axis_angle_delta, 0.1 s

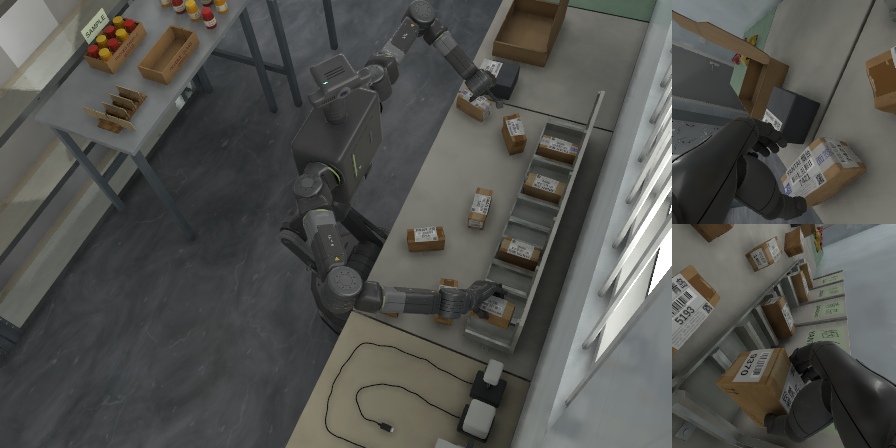R 571 -249 166, 53 1 -85, 0 100 0, 52, tips 16 14 124, 21 80 126, 4 80 125, -13 80 121, -28 90 109. L 262 570 117, -38 14 -91, -35 -94 0, 68, tips 15 -5 125, 21 -88 126, 4 -88 126, -12 -89 121, -27 -87 110. Base. Camera 656 -985 1888, -32 41 -86, 89 43 -12

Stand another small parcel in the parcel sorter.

right position: 0.9 -0.1 -3.1; rotation: -0.05 -0.75 -0.66 0.7; gripper: 3.7; thumb: 0.0 1.3 -0.2; index: 0.0 -0.6 -0.1; middle: 0.0 -0.4 0.0; ring: 0.0 -0.2 0.0; little: 0.0 0.1 0.0
left position: 0.1 0.0 0.0; gripper: 6.8; thumb: 0.0 0.0 0.0; index: 0.0 0.1 0.0; middle: 0.0 0.0 0.0; ring: 0.0 0.0 0.0; little: -0.1 -0.4 -0.1
base: 0.0 0.0 0.0
